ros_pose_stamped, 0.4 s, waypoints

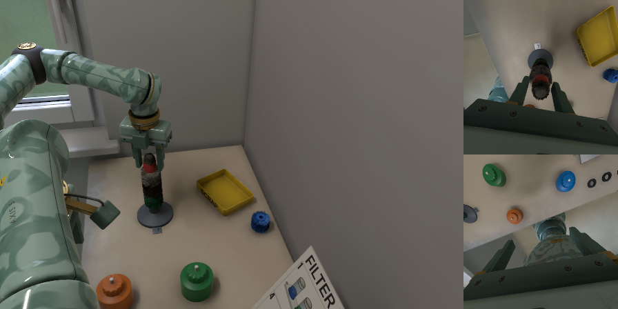R 281 47 301, 0 0 -100, 0 -100 0, 110. L 358 436 185, 0 0 -100, 97 -24 0, 45. Base. Camera 478 -309 786, 9 79 -61, 100 -8 5
right_pose: {position: {x: 0.2813, y: 0.0468, z: 0.3009}, orientation: {x: 1.000, y: 0.000, z: -0.001, w: 0.000}}
right_gripper: {position: 0.1100}
left_pose: {position: {x: 0.3579, y: 0.4358, z: 0.1846}, orientation: {x: 0.788, y: 0.616, z: 0.000, w: 0.002}}
left_gripper: {position: 0.0448}
base: {forward: 0.0000, left: 0.0000, turn_left: 0.000}

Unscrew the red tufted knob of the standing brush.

right_pose: {position: {x: 0.2814, y: 0.0466, z: 0.3010}, orientation: {x: 1.000, y: 0.000, z: -0.001, w: 0.000}}
left_pose: {position: {x: 0.3578, y: 0.4360, z: 0.1843}, orientation: {x: 0.966, y: 0.259, z: 0.001, w: 0.000}}
